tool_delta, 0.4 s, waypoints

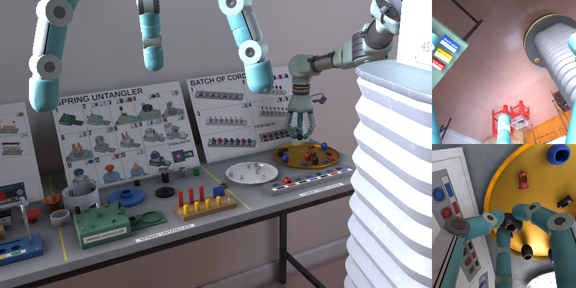R 274 497 1416, -1 100 1, -19 1 -98, 15, tips 0 -8 146, 17 9 147, -17 9 147. L -49 56 317, 0 100 0, -15 0 99, 142, tips 0 82 147, 71 -41 147, -71 -41 147. Base. Camera 553, -2 34 94, 100 5 0

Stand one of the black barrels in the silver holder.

R520576487537479479485t500502499i493498498m507499498 L500500500500500500500 B500500500
